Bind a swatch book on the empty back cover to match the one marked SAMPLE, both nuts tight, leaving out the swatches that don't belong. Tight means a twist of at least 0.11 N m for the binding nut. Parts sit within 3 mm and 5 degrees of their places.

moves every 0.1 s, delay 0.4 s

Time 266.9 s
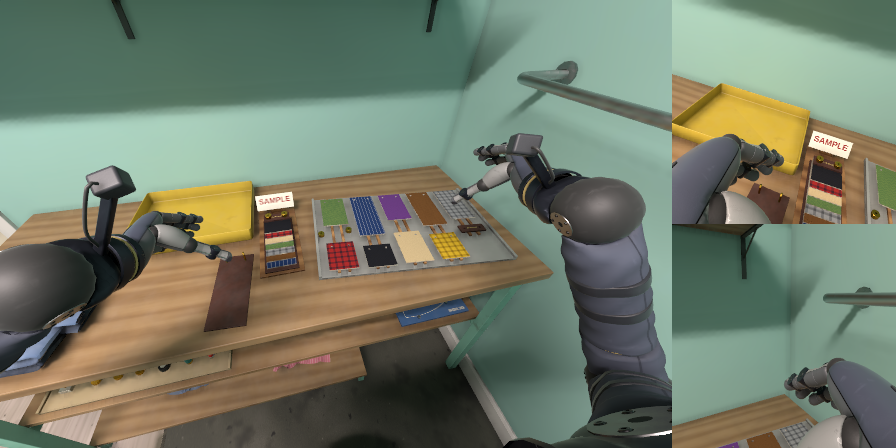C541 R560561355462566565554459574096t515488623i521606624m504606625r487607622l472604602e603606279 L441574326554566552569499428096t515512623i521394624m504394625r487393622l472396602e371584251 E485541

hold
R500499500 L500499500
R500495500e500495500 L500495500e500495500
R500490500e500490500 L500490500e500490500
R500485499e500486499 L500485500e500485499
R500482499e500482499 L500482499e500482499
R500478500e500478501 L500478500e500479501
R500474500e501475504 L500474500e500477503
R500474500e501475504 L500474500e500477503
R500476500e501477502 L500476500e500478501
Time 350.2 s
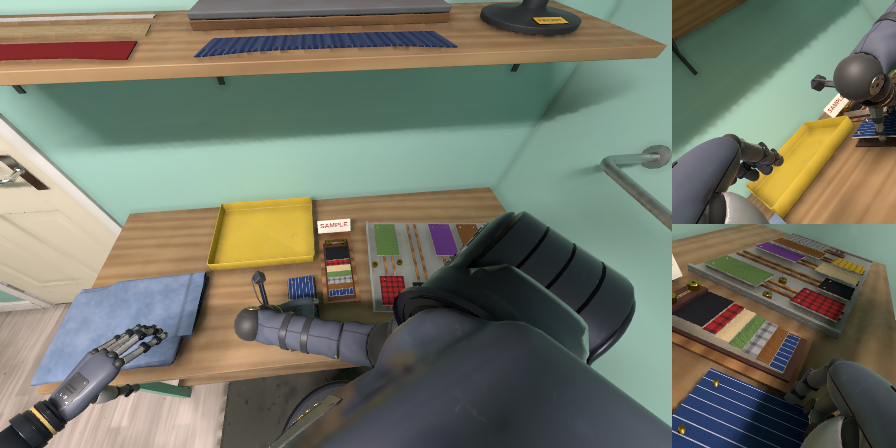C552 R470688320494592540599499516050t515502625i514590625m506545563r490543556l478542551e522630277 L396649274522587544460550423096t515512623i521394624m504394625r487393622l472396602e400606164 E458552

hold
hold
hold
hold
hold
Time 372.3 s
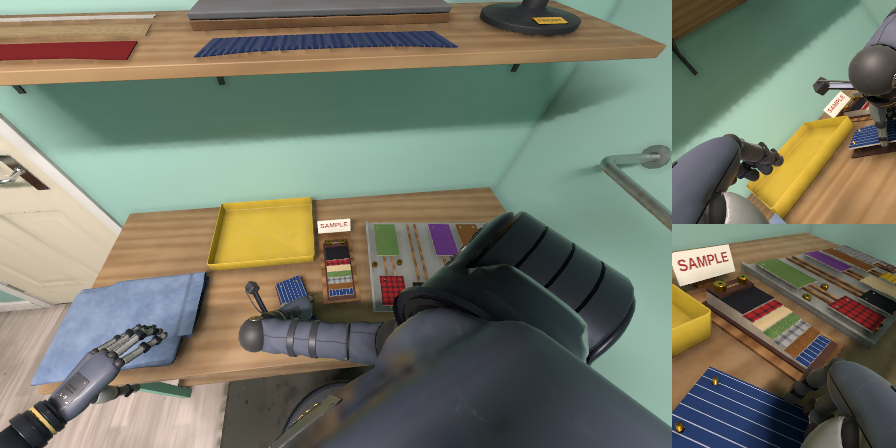C552 R466690319485592537591499541050t516502624i516590625m506545563r490543556l478542551e527631279 L396649274522587544460550423096t515512623i521394624m504394625r487393622l472396602e400606164 E458552

Rt500497500i500503500
Rt500497500i500503500
Rt500492500i500508500m500499504r500498502l500499501
Ri500508500m500499506r500498506l501498505
Rm500500507r500500505l500499504
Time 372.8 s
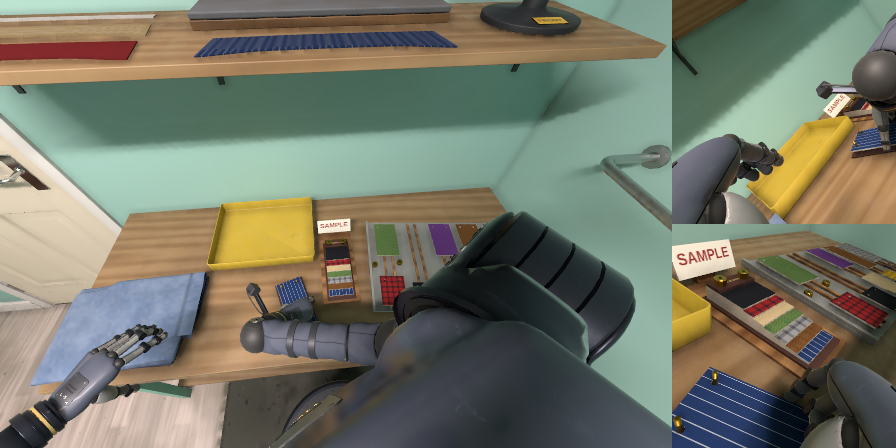C552 R466692319484592537591499541056t516499624i516594625m506545563r490543556l478542551e526631279 L396649274522587544460550423096t515512623i521394624m504394625r487393622l472396602e400606164 E458552

Rm500500506r500499503l500499503
Rm500500505r500500502l500500502
R500493500t499500500m500500504r499500503
R501485500t499502500i499500500r500500504l501499504
R507474502500501500500t500507502i500496501r500499503e511500506
R515464506t500501500i500501499r500499502e518500509
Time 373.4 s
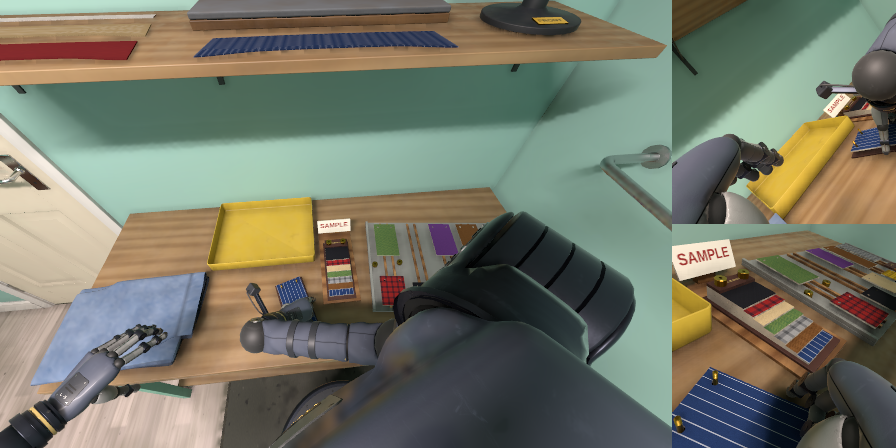C552 R466692319484592537591499541066t516491624i516601625m506544571r491541561l478540555e526631279 L396649274522587544460550423096t515512623i521394624m504394625r487393622l472396602e400606164 E458552

R528464511501502500500t500508501i500494501e529500509
R541472516502503500500t500498499i500502499e538499509
R549483519502504500500t500498500i500501500e542497499
R553492520502504500500t500497499e541497482
R554497520503505500500e537496471
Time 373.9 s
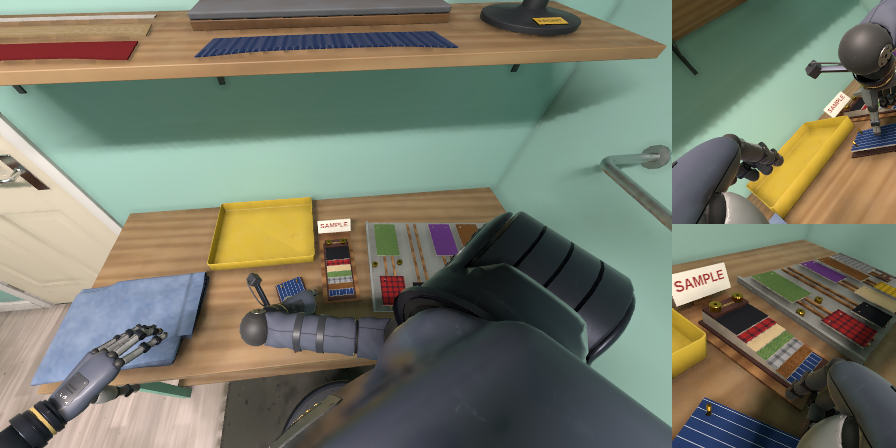C552 R470679321484592537592500540061t515495625i515598626m506544574r490540566l479539559e531631281 L396649274522587544460550423096t515512623i521394624m504394625r487393622l472396602e400606164 E458552

R553499519503505500500e533495468
R553500520502504500500e531492472
R554501520502504500500e529491477
R554502521503504500500e531488486
R554503520503504500500e533486495
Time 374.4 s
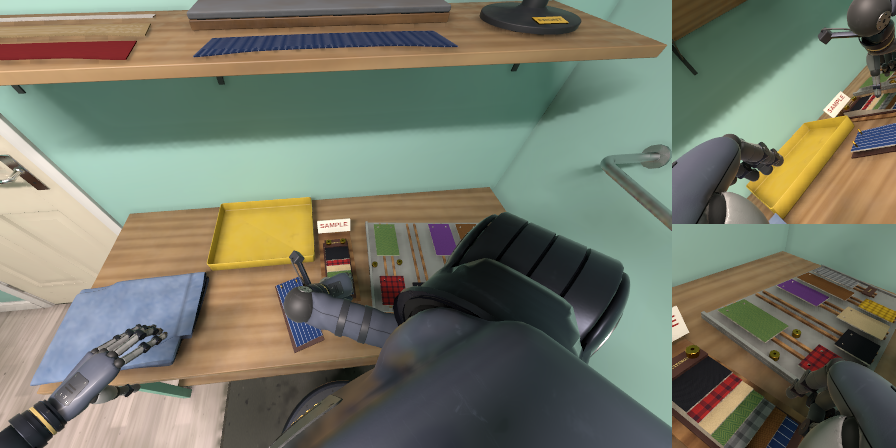C552 R497672331487590541594499533061t515495624i515599626m506544574r490540566l479539560e551629276 L395649274522587544460550423096t515512623i521394624m504394625r487393622l472396602e400606164 E458552

R554503520502504500500e532485499
R553504520502505500500e530485500
R552505520502505500500e527484501
R552505520502505500500e526484501
R553505520502504501500e524484501
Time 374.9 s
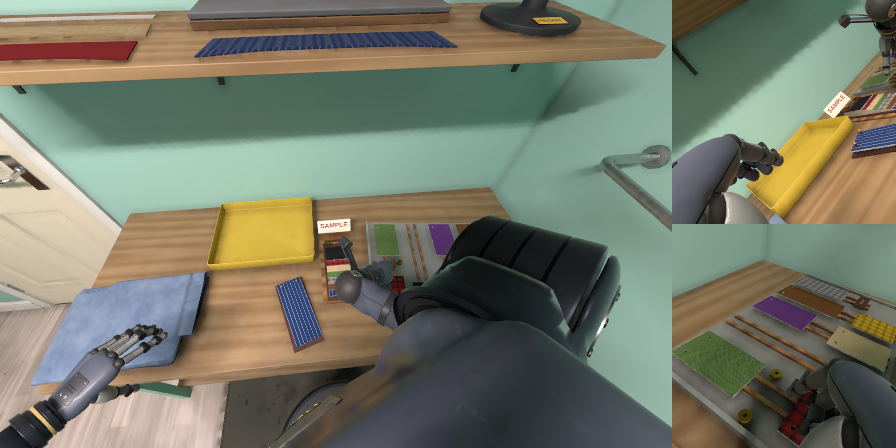C552 R525673342489589545596499526062t515495624i515599626m506544574r490540566l479539560e568624267 L395649274522587544460550423096t515512623i521394624m504394625r487393622l472396602e400606164 E458552

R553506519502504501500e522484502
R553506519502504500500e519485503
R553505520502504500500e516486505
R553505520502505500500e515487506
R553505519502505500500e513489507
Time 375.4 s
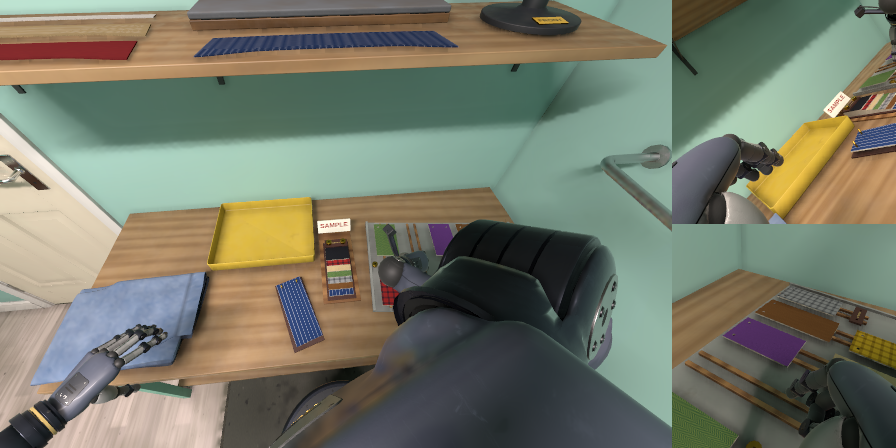C552 R554676353492587549598499518062t515495624i515599626m506544574r490540566l479539560e583615267 L396649274522587544460550423096t515512623i521394624m504394625r487393622l472396602e400606164 E458552

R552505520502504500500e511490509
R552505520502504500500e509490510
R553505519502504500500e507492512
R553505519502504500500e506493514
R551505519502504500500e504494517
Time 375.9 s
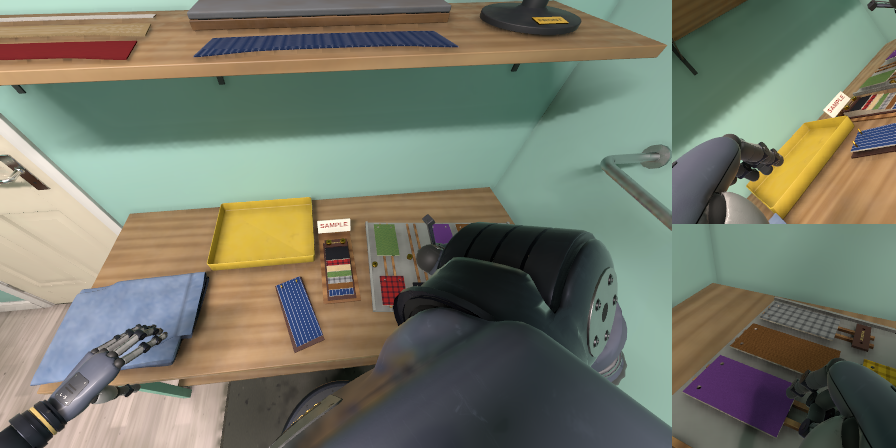C552 R582679364495585552599499510062t515495624i515599626m506544574r490540566l479539560e592608270 L396649274522587544460550423096t515512623i521394624m504394625r487393622l472396602e400606164 E458552

R549504519502504500500e502495519
R541504515501504500500e501497517
R528503510
R514501506500501500500
R505500502500501500500
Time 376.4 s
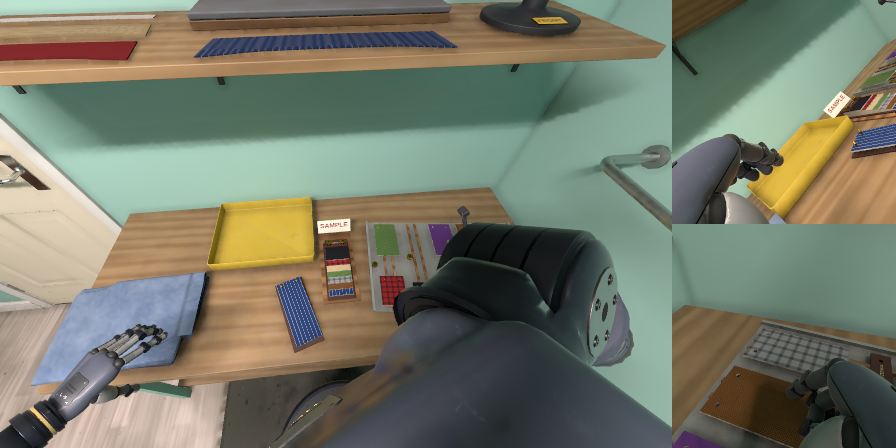C552 R610682375498583556600500503062t515495624i515599626m506544574r490540566l479539560e595604277 L395649274522587544460550423096t515512623i521394624m504394625r487393622l472396602e400606164 E458552

R501499500
R500500499
hold
hold
hold
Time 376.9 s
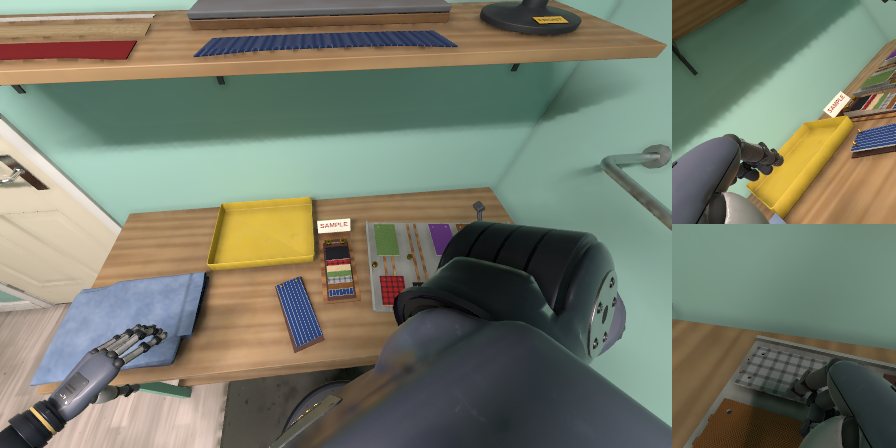C552 R621683379500583557600500500062t515495624i515599626m506544574r490540566l479539560e595603283 L396649274522587544460550423096t515512623i521394624m504394625r487393622l472396602e400606164 E458552

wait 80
R500504500
R500509500
R500515500
R500517500500501500500
R499516500
R500512499
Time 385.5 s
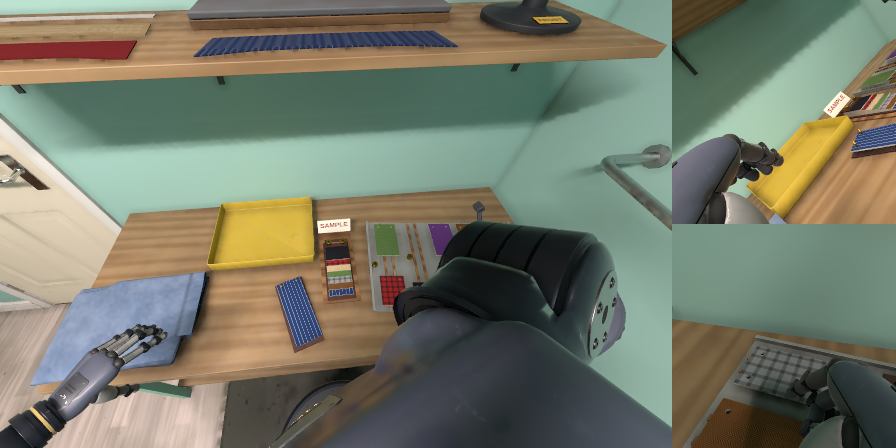C552 R621683379500583556600500500062t515495624i515599626m506544574r490540566l479539560e595603283 L396649274522587544460550423096t515512623i521394624m504394625r487393622l472396602e400606164 E458552

R500506499
hold
hold
Rt499505500i500496500
Rt499511500i500489500
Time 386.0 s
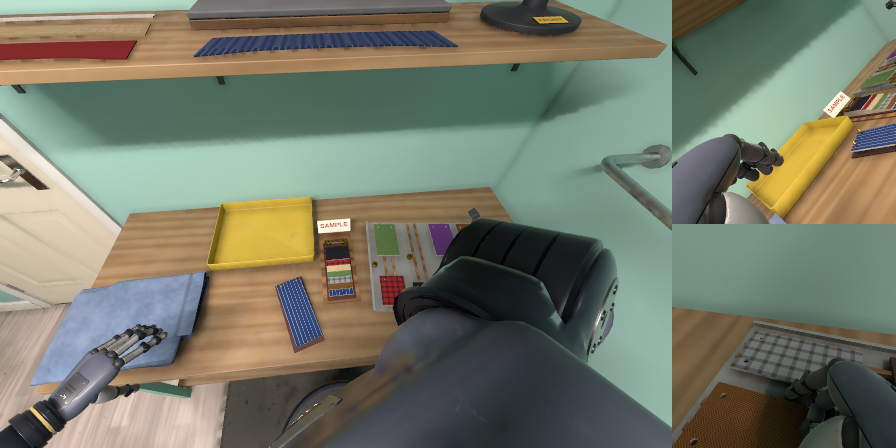C552 R621691379500583556600500499062t515495624i515599626m506544574r490540566l479539560e590608285 L396649274522587544460550423096t515512623i521394624m504394625r487393622l472396602e400606164 E458552

Rt499507500i500492500
Rt499512501i500490501m500500499r500500499l500501499
Rt499521500i500481501m500500497r500500497l500500497
Rt500529499i501473500l501500497
R501501500m500500497r500500497l501501497
R501494500i501472499m500500497r500500497l501501497
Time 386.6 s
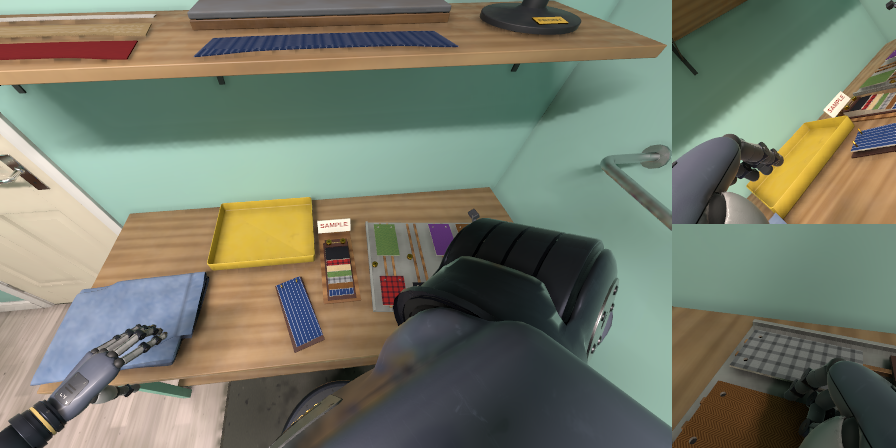C552 R621691379500582557600500499053t517501624i516593625m506544574r490540566l479539560e590608286 L396649274522587544460550423096t515512623i521394624m504394625r487393622l472396602e400606164 E458552

R499486500m500500497e510491495
R489476496500499500500t501527498m500500497r500500497l500500498e515487487
R476473489500498500500e514488480
R463480483500497500500m500500497r500501497l500500498e508495476
R455489481501496500500e501502477
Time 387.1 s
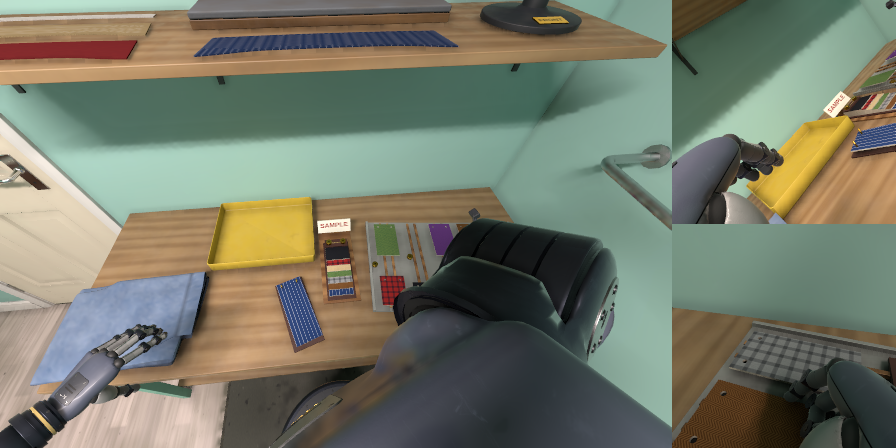C552 R621689378501583556600500499050t516503625i515592626m506544569r490540561l479540555e591607285 L396649274522587544460550423096t515512623i521394624m504394625r487393622l472396602e400606164 E458552

R451495479500496500500m500500497l500501498e496506478
R450496479500496500500r500501499e494507481
R451497479500496500500e493507483
R451496479500496500500m500501499r499501499l500501499e491508484
R450496479500496501500e490509485
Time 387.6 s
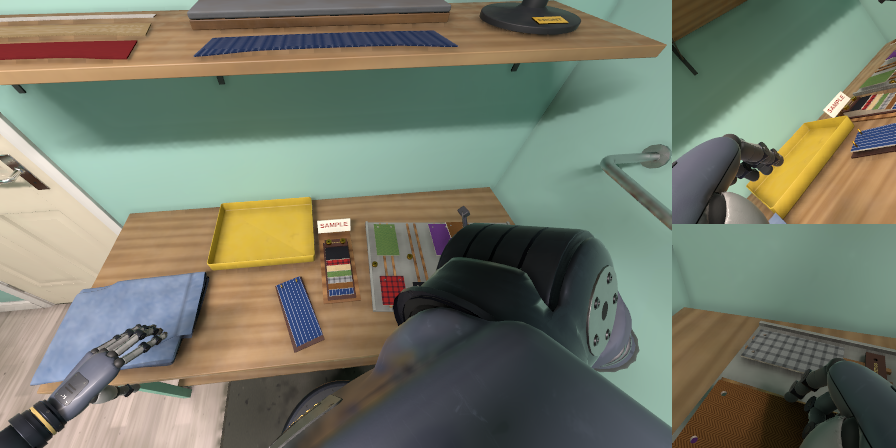C552 R604680371498582557600500504050t516503625i515592626m506544565r490541558l479540552e596604275 L396649274522587544460550423096t515512623i521394624m504394625r487393622l472396602e400606164 E458552

R450496479500496501500e489510487
R451496479500495500500r500501499e488511488
R451496480500495500500e486511489
R451496480500496500500e484512491
R451495479501496500500e482512492
